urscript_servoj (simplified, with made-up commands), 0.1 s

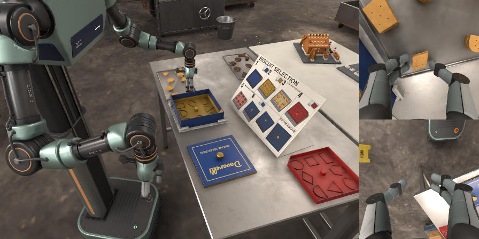R joints -1 27 113 29 -110 -79, 402 -340 185, 0 0 -100, 0 100 0, 50, tips 0 -34 145, 12 33 146, -12 33 146. L joints 0 31 75 32 -77 -94, 396 460 22, 0 0 -100, -7 100 0, 39, tips 0 29 145, 12 -27 146, -12 -28 147. Torso joints 936. Base. Camera 584 -742 822, -16 74 -65, 98 18 -4
right: servoj([-0.0101, 0.4677, 1.9670, 0.4984, -1.9130, -1.3847])
right: rq_move(155)
right: set_thumb([0.000, -0.034, 0.145])
right: set_index([0.012, 0.033, 0.146])
right: set_middle([-0.012, 0.033, 0.146])
left: servoj([-0.0074, 0.5461, 1.3172, 0.5631, -1.3488, -1.6328])
left: rq_move(175)
left: set_thumb([0.000, 0.029, 0.145])
left: set_index([0.012, -0.027, 0.146])
left: set_middle([-0.012, -0.028, 0.147])
set_torso([0.936])
set_base([0.000, 0.000, 0.0000])

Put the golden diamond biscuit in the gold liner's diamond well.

right: servoj([-0.0095, 0.4668, 1.9664, 0.4973, -1.9137, -1.3854])
left: servoj([-0.0046, 0.5428, 1.3081, 0.5596, -1.3419, -1.6365])
left: rq_move(176)
left: set_middle([-0.012, -0.027, 0.146])
set_base([0.000, 0.000, -0.0001])
